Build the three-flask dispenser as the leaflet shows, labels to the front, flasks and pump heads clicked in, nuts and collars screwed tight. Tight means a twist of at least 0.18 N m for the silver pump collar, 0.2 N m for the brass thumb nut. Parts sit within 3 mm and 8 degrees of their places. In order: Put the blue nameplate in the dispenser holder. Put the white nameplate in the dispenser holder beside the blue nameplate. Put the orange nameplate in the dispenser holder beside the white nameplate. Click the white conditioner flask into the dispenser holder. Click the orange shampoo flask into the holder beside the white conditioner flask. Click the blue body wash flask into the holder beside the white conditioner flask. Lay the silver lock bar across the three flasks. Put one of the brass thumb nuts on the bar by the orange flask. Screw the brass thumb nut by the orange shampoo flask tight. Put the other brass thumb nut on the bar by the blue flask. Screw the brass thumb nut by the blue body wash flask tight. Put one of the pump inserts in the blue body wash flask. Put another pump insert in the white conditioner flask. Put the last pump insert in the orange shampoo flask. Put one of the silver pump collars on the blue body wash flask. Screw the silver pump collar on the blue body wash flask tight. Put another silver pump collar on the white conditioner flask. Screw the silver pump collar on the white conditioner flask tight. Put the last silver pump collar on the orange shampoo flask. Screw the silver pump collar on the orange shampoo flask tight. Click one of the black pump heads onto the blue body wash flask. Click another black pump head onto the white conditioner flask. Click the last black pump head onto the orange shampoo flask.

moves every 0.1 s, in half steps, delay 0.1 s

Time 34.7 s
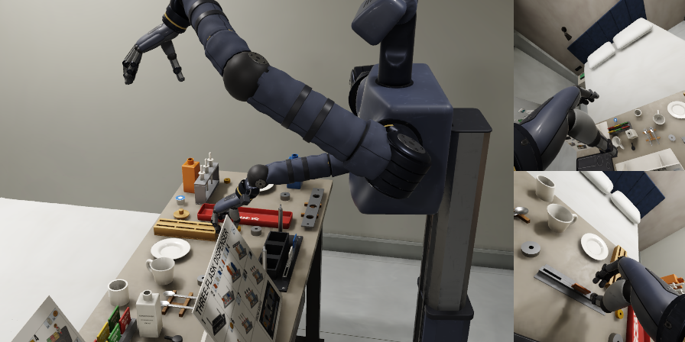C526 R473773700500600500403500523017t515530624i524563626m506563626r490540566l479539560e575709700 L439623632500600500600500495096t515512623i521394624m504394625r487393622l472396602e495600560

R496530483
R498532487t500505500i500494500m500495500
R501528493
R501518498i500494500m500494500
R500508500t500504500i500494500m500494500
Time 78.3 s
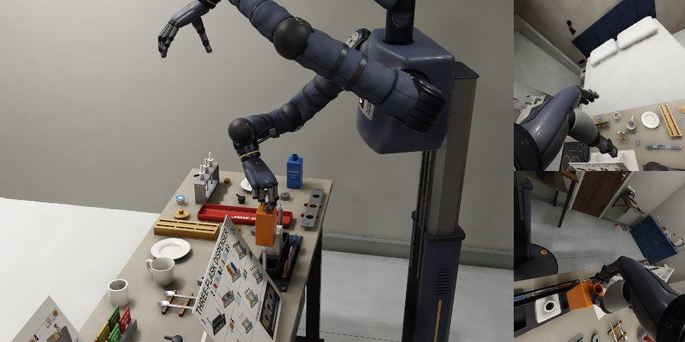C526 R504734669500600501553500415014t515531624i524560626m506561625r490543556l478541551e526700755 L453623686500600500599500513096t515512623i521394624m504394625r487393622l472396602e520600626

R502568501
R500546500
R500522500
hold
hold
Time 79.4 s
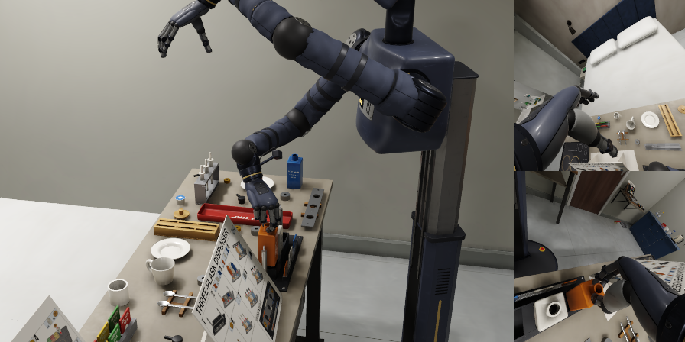C526 R505749668500600500550500414014t513531624i524560625m506561625r490543556l478541551e531705754 L453623687500600500599500513096t515512623i521394624m504394625r487393622l472396602e520600626

R499514502
R499514504496500499500
R496512507494500498500t505525491
R496506507496500499500
hold
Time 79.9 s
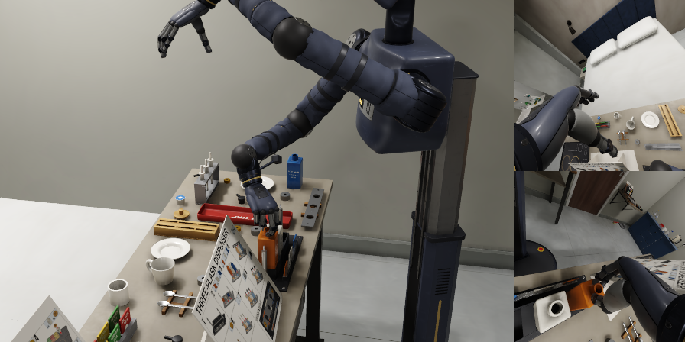C526 R504753669501600498550498413014t513531624i524560625m506561625r490543556l478541551e533706754 L452623687500600500599500513096t515512623i521394624m504394625r487393622l472396602e520600626

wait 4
R501498498
hold
hold
hold
R500514500
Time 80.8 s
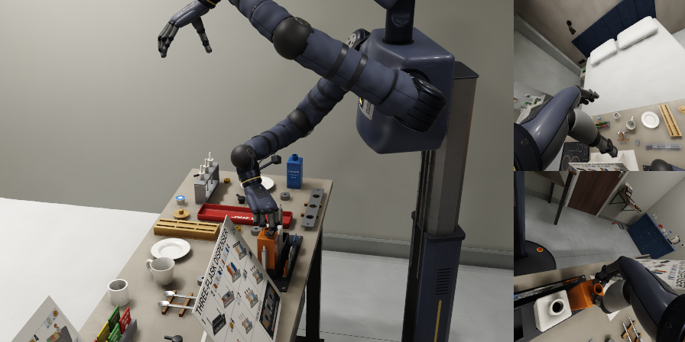C526 R504752669501600497550497413014t514531624i524560625m506561625r490543556l478541551e533706755 L453623687500600500599500513096t515512623i521394624m504394625r487393622l472396602e520600626

R500528500
R501532498
R500530500
R500528500
R502524501
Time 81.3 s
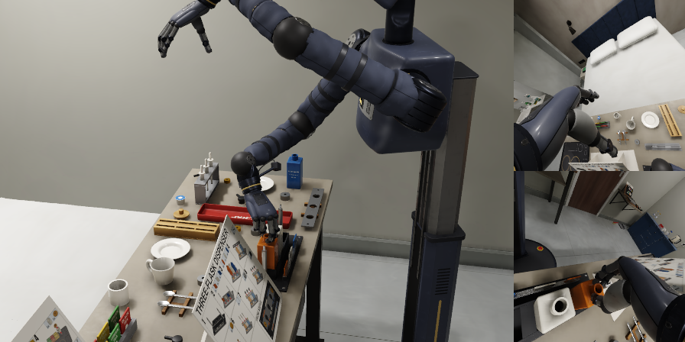C526 R504759669501600497550497413014t514531624i524560625m506561625r490543556l478541551e534707754 L453623687500600500599500513096t515512623i521394624m504394625r487393622l472396602e520600626

R503524503
R502522501501500498500t503525491i498486495m500489495
hold
hold
R502514501
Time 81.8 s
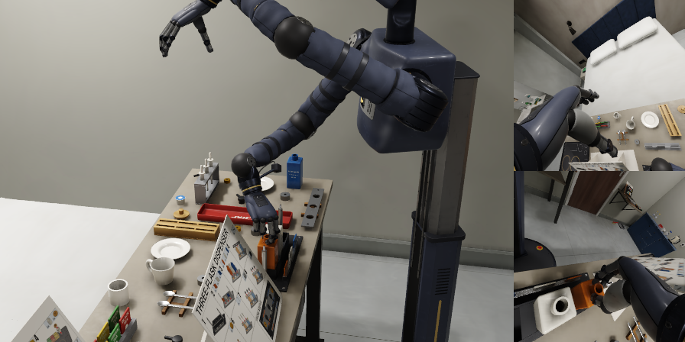C526 R504759669500600497550497413014t515530624i525559625m506560625r490543556l478541551e534707753 L453623687500600500599500513096t515512623i521394624m504394625r487393622l472396602e520600626

R502506501
R502498501
R502492501
hold
hold
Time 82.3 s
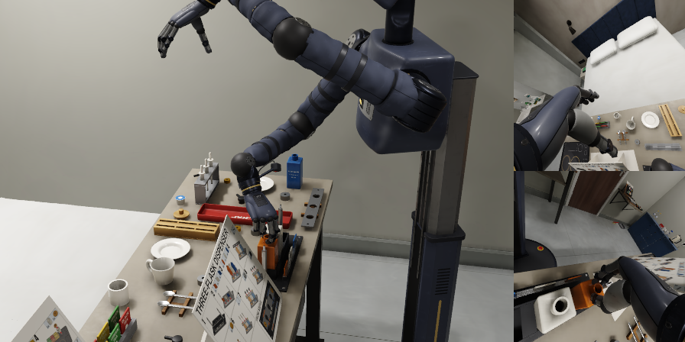C526 R504759669501600497550497413014t515530624i525559625m506561625r490543556l478541551e534707754 L452623687500600500599500513096t515512623i521394624m504394625r487393622l472396602e520600626

hold
R502496501t501513497i498493498m500494498 L503500503
R502498501t501500500i501500500m500499500
Rt500499500i500502500m500501500 L502500501
R502500501t500498500i500503500m500503500
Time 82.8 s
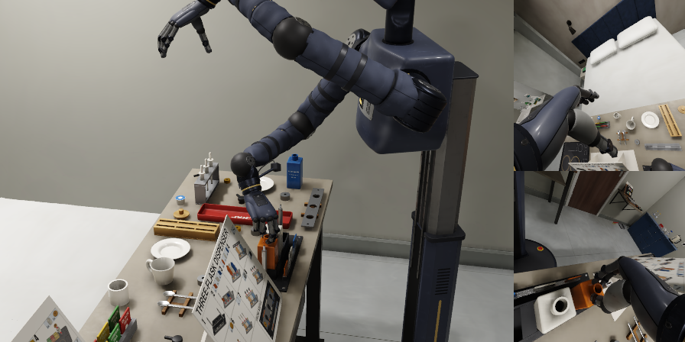C526 R504759669501600497550497413016t515529624i526560626m507561626r490543556l478541551e534707754 L452623687500600500599500513096t515512623i521394624m504394625r487393622l472396602e520600626

Rt500497499i500504499m500504499
R501500498t500493499i500509499m500508499r500499502l500499501 L501500498
Rt500493500i499510500m500509500r500500504l501497503
Rm500506500r500499504l501498505
Ri498503500r500497504
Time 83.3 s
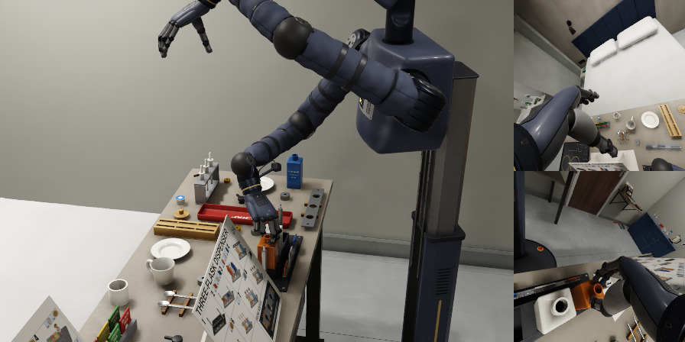C526 R504759669501600497550497413031t515523624i526569625m507570625r490542558l478540552e534707754 L453623687500600500599500513096t515512623i521394624m504394625r487393622l472396602e520600626

Rr500497504
R500498500t501501500r500499505l500501503
R500486500
R500474500r500500502l500500502
R500472500r500500501l500500501
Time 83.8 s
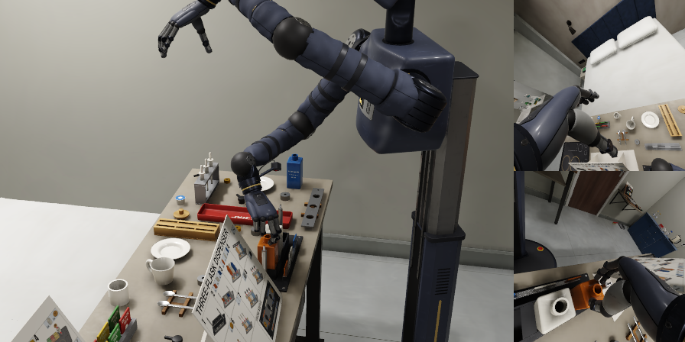C526 R504757669501600497550497413036t515521624i524572625m507572625r490540565l478540558e534707754 L453623687500600500599500513096t515512623i521394624m504394625r487393622l472396602e520600626

R500476500
R499484502l501500501
hold
hold
hold
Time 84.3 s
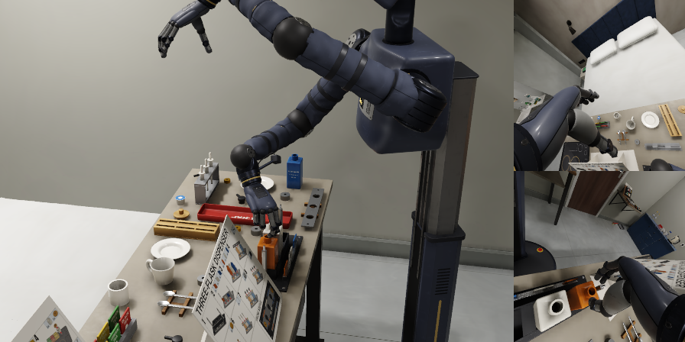C526 R504752669501600497550497413035t515521624i524572625m507572625r490540566l479539559e533705755 L453623687500600500599500513096t515512623i521394624m504394625r487393622l472396602e520600626

Re513512490
R501500498e528526476
Re536530470
Re537530466
Re538528461
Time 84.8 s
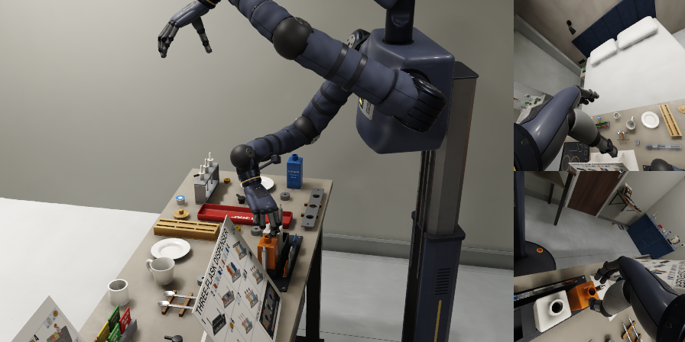C526 R504752669501600497550497413035t515521624i524572625m507572625r490540566l479539559e538710751 L453623687500600500599500513096t515512623i521394624m504394625r487393622l472396602e520600626

Re529520469
R500500500
hold
hold
R500478503
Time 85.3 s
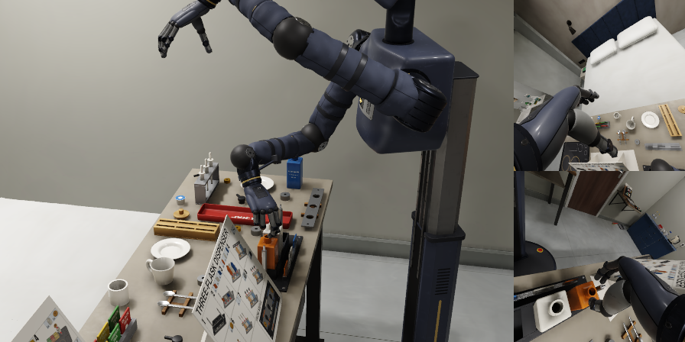C526 R504752669501600497550497413035t515521624i524572625m507572625r490540566l479539559e543714745 L453623687500600500599500513096t515512623i521394624m504394625r487393622l472396602e520600626

R502458510t500495500i500505500m500505500
R506456534500504500500t500487500i500513500m500513500
R509466560500510500500t500484500i500515500m500515500
R516484589501514498500e543500570
R521500609501516498500t500494500e559496582
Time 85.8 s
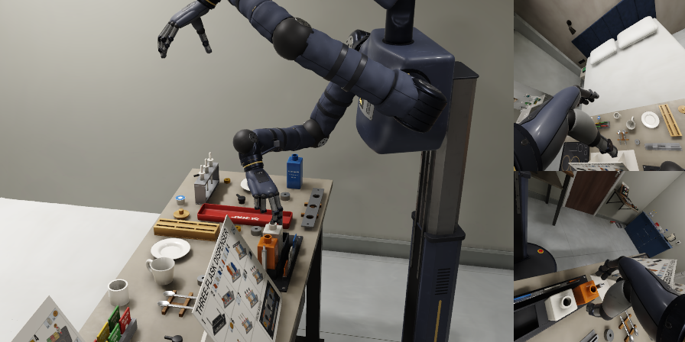C526 R506743679501600497546497411061t515509624i524585625m507585625r490540566l479539559e544713752 L452623686500600500599500513096t515512623i521394624m504394625r487393622l472396602e520600626

R521510617500518500500
R520510619500518500500
R521510620501518498500
R521510620503518500500e573464580
R520510622503518500500e574460573
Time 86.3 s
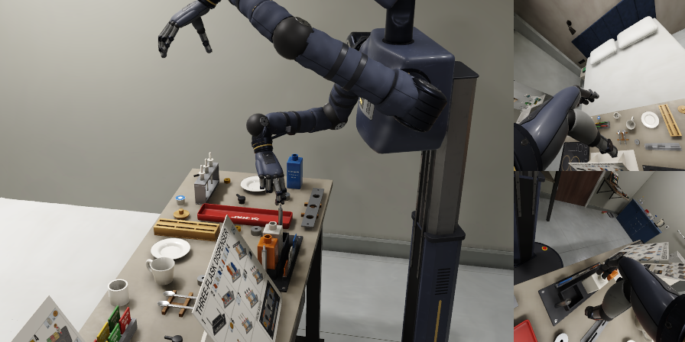C526 R511745708500600497531497405068t515505624i524588625m507588625r490540566l479539559e563708776 L453623687500600500599500513096t515512623i521394624m504394625r487393622l472396602e520600626

R520510622503518500500e572454566
R521510620501518498500
R521510620501518498500
R520510619503518500500
R519510620503518500500e557462525
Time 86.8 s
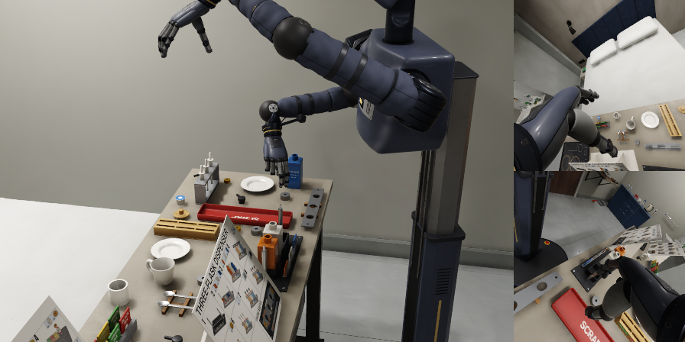C526 R517748745500600498512498401068t515505624i524588625m507588625r490540566l479539559e582695793 L453623687500600500599500513096t515512623i521394624m504394625r487393622l472396602e520600626

R520512622503518500500
R521512620503518500500
R521510620501518498500
R520510619501518498500
R519510620503518500500
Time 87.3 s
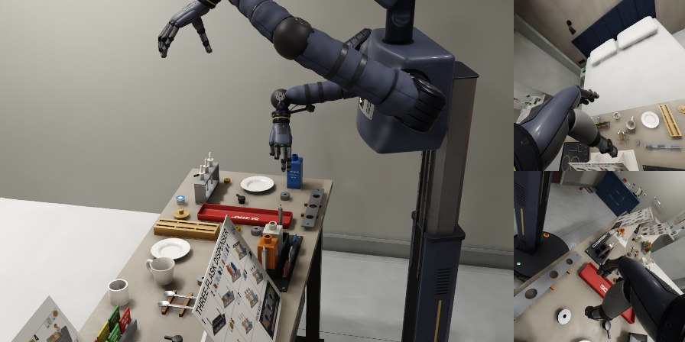C526 R523751778500600498495498400068t515505624i524588625m507588625r490540566l479539559e595687798 L453623687500600500599500513096t515512623i521394624m504394625r487393622l472396602e520600626

R520510619503518500500
R519510610501518498500
R517510598501516498500
R512506576503512500500
R509504552503506500500
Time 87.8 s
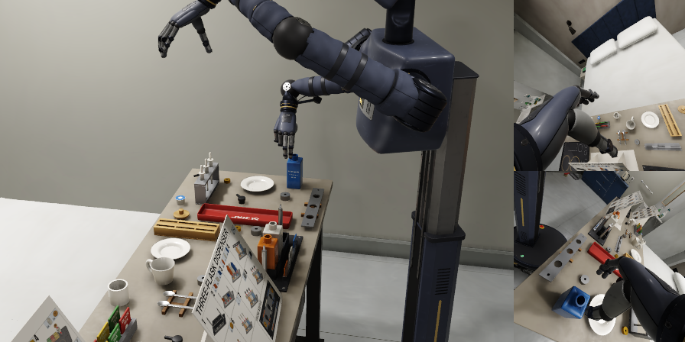C526 R527753806500600499480499402068t515505624i524588625m507588625r490540566l479539559e596684800 L453623687500600500599500513096t515512623i521394624m504394625r487393622l472396602e520600626

R505502525501504498500
hold
R500500500
hold
R501502498
R510510495
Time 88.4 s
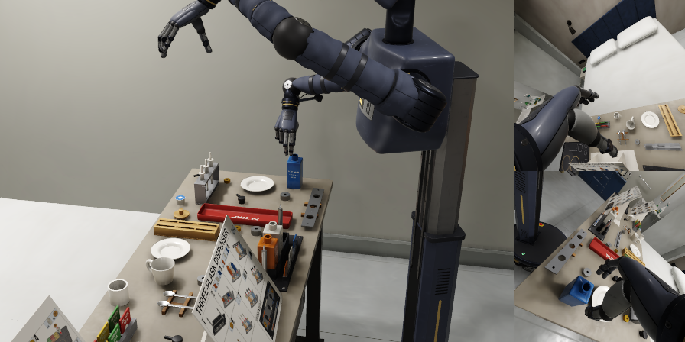C526 R528754813500600500476500403068t515505624i524588625m507588625r490540566l479539559e595683801 L453623687500600500599500513096t515512623i521394624m504394625r487393622l472396602e520600626

R519518493502498501500
R518528494
R511534496
R505538497
R501540498t500506500i500495500m500496500
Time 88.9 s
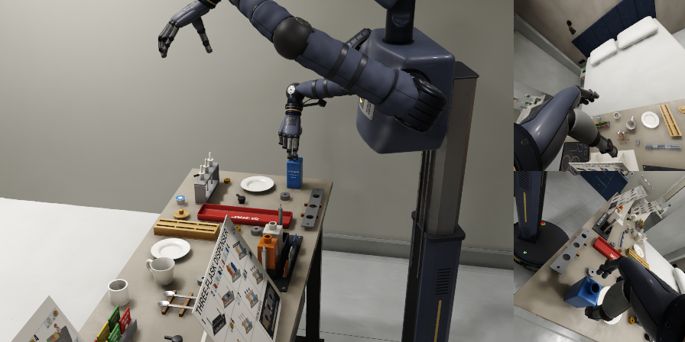C526 R532759812500600500477500403068t515505624i524588625m507588625r490540566l479539559e596685799 L453623687500600500599500513096t515512623i521394624m504394625r487393622l472396602e520600626

R500536500t500513500i500487500m500488500
R500528500t500513500m500488500
R501514498t500505500i500498500m500498500
R500504500t501519497i499492499m499494498r500500498l500500499
Rt503536490i498483497m499486495r500500497l500500497
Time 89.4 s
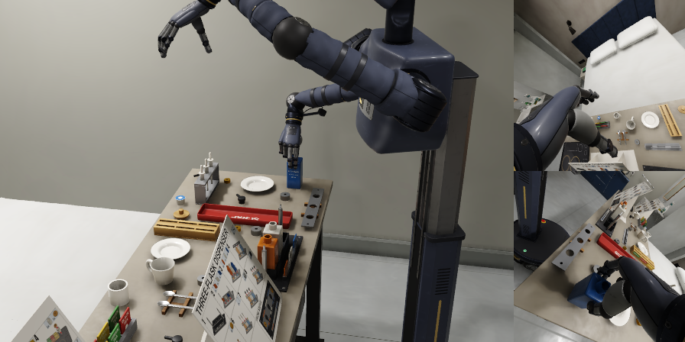C526 R532767811500600500477500403049t515514624i524578625m507579625r490540566l479539559e593689797 L453623687500600500599500513096t515512623i521394624m504394625r487393622l472396602e520600626

Rt504544484i498477495m499479493
Rt504542485i498477495r500500497
Rt504544484i498474494m499476493r500500497l501501498
Rt504542485m499477493l501501498
Rt503537488i498478496m500480495r500500497l500501498
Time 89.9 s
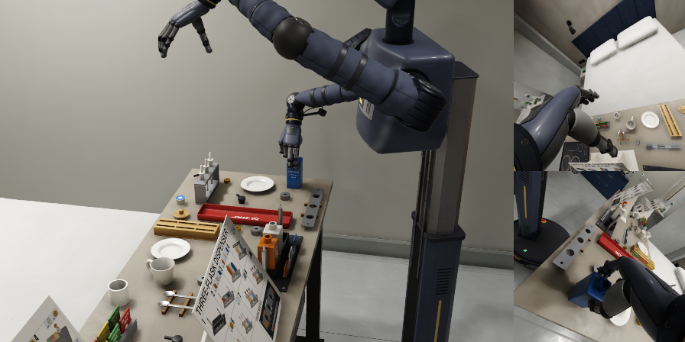C526 R532768812500600500477500403045t515518624i523578625m506578624r490540562l479540556e593689797 L453623687500600500599500513096t515512623i521394624m504394625r487393622l472396602e520600626

R500498500t503531491i499483497m500485496l500500498
R500484500t502523495i499487498m500489498r500501497l500500498
R500466500t501516497i500490499m500492499l500501498
R500444500t501513498i499492499m500494499r499501498l500501498
R501428498t501512498r499501498
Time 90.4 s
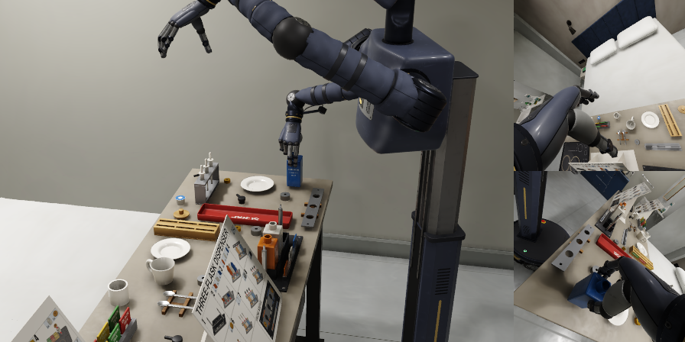C526 R532764812500600500477500403046t515516624i524578625m506578625r491541558l479541553e595687798 L452624687500600500599500513096t515512623i521394624m504394625r487393622l472396602e520600626

R501422498t501516497i499490498m500492498e523464517
R501420498t502525495i499486498m500488497r500502499
R498414499t503536490i499481496m499483495
R498410499t503539488i498480496m499482495
R500412500i498479496
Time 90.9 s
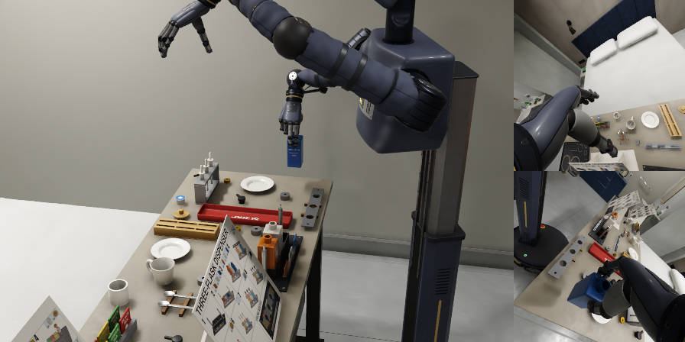C526 R532743812499600501477500403046t515516624i524577625m507578625r490543556l478542551e601679801 L453623687500600500599500513096t515512623i521394624m504394625r487393622l472396602e520600626

R501420498t504537489i498480496
R501438498t504535490i498481496m499483495
R500460500t503530492i499484497m500486496
R500482500t502526494i499486497m500488497
R500494500t502522496i499488498m500490498
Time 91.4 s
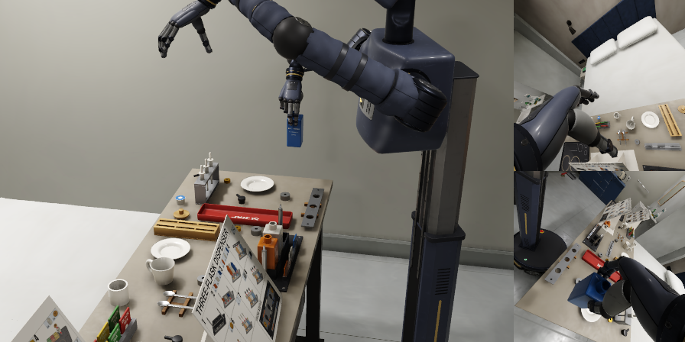C526 R532724811499600501477500403046t515516624i523577626m506577625r490543556l478542551e604674803 L453623687500600500599500513096t515512623i521394624m504394625r487393622l472396602e520600626

Rt502520496i499489498m499491498
Rt502518497i499490499m499492498
Rt502518497 B499500500
Rt502523495i499487498m500489497 B490500500
Rt502529493i498484497m500487497 B475500500
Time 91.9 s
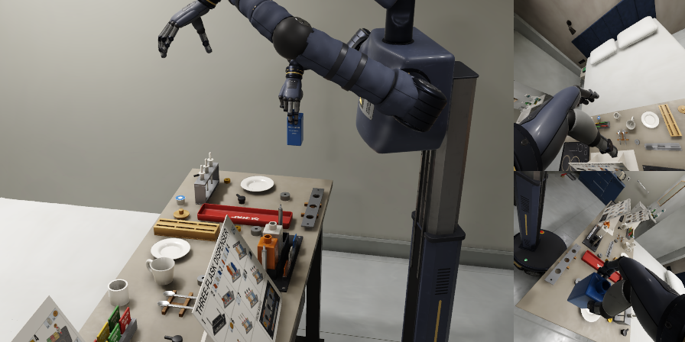C526 R532723811500600500477500403046t515516624i524577626m506578625r490543556l478542551e604674803 L453623687500600500599500513096t515512623i521394624m504394625r487393622l472396602e520600626

R507498501500500500500t503531492i498483496m500486496 B462500499
Rt503532492m499485496 B458500499
B463500499
B476500500
Rt503530493i499485497m500487497
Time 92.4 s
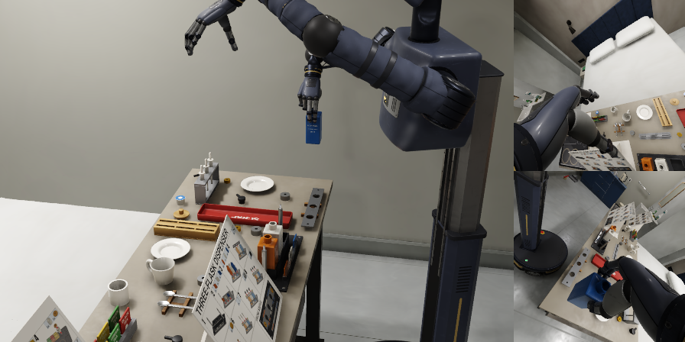C526 R552723814499600500477500403046t515516624i523577625m506577625r490543556l478542551e622674805 L473622690499600500599501513096t515512623i521394624m504394625r487393622l472396602e538600628

Rt502528493i499486497m500488497
Rt502527494i499486498m500489497
Rt502526494i499487498
hold
Rt502525495
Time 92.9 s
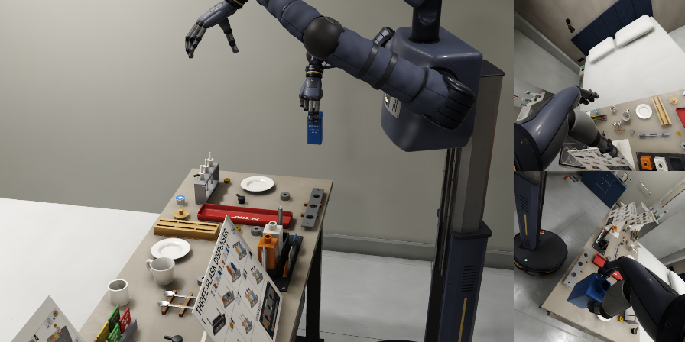C526 R550724814501600500477501403046t515516624i523577625m506577625r490543556l478542551e624674805 L470625689501600500599499513096t515512623i521394624m504394625r487393622l472396602e540600628

hold
hold
hold
hold
hold
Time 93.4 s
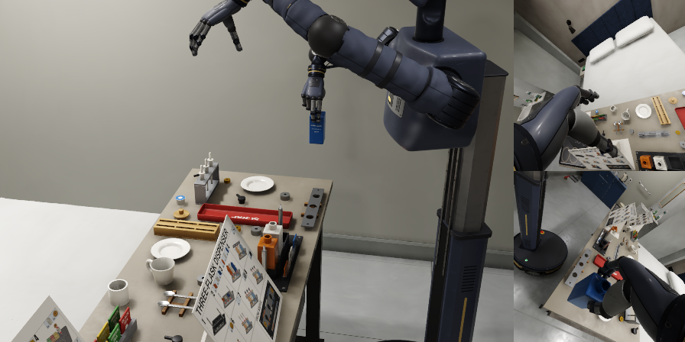C526 R552723814500600500477500403046t515516624i523577625m506577625r490543556l478542551e624674805 L472624689500600500599500513096t515512623i521394624m504394625r487393622l472396602e540600628

Rt502526494e496520492
Re492534485
R498500496e492532485
R490498481500492500500t502529493i499485497m500488497e491518492
R484496460500484500500e489504501
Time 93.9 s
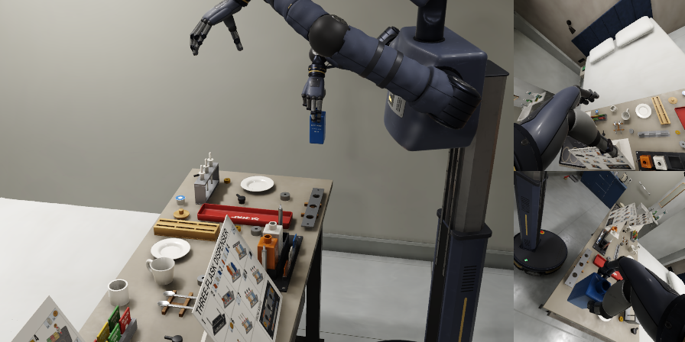C526 R552723814500600500477500403046t515516624i523577625m506577625r490543556l478542551e623679803 L473623689500600500599500513096t515512623i521394624m504394625r487393622l472396602e540600628

R477490434500472500500e489478517
R470488412500464500500e477470525
R464488397500458500500e458476525
R458486389500454500500t502527494e440478525
R456486384498452499500
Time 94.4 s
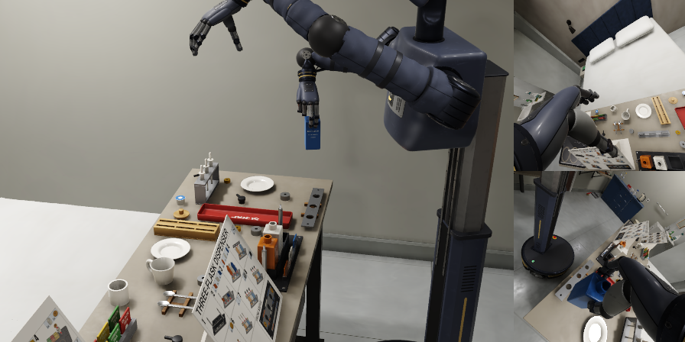C526 R545721795500600501505501400046t515516624i524577625m507577625r490543556l478542551e616675807 L473623689500600500599500513096t515512623i521394624m504394625r487393622l472396602e540600628

R459486387497454500500e414476521
R466488403497460500500t503526494i498487497m499489497e416476516
R474488423499468502500e426468513
R477490434499472502500t503525495i499487498e430468509 L503498500
R478492437497474500500t502527494i499486498m500488497e429480500
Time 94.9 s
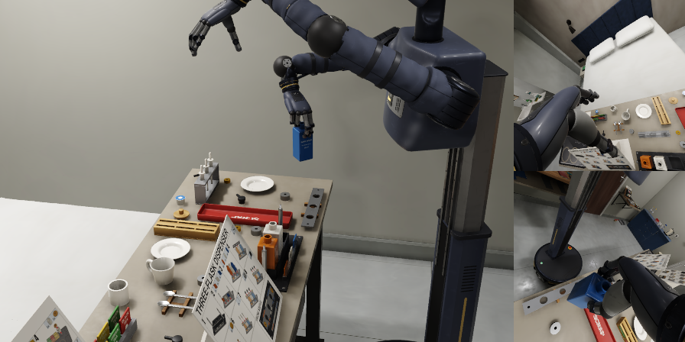C526 R536718770501600501541501409046t515516624i523577625m506577625r490543556l478542551e595667813 L472624689500600500599500513096t515512623i521394624m504394625r487393622l472396602e540600628

R477492441497476500500t502529493i499485497e437510488
R477492441499478502500e444542474
R477492441499476502500t502528494
R474490428497470500500
R465488405497462500500e402564427
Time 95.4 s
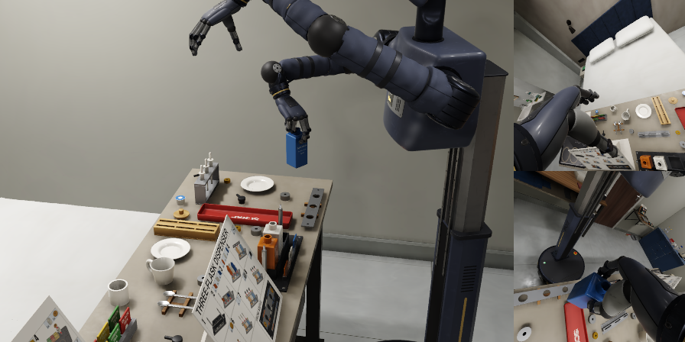C526 R529716752500600500563500422046t515516624i523577625m507577625r490543556l478542551e577673808 L473623690500600500599500513096t515512623i521394624m504394625r487393622l472396602e540600628

R458486389500456500500t502527494i499486498e381534421
R456486384502452501500e376498421
R461490391499448502500e382480419
R466498403499440502500e392472414
R473514417499448502500t501525494m500489497e412468421
